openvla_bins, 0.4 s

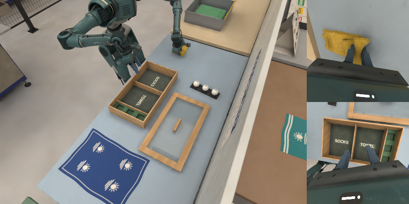R -89 -198 1107, 43 59 68, -14 79 -60, 50. L 214 -400 1544, 25 28 93, -51 85 -12, 21. Base. Camera 1009, -2 -61 -80

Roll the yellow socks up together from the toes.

128 128 128 128 128 128 115 128 127 129 129 128 128 17 128 128 128
